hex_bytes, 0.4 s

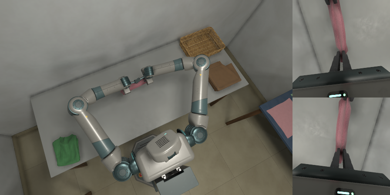R 24 1277 610, -11 97 24, -40 -26 88, 12. L -144 1277 528, -11 97 24, 40 26 -88, 9. Base. Camera 1519, 3 94 33, 100 -3 0

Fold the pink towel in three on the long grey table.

7FD802805800800800F378058017FF800800800F338B334A7D9
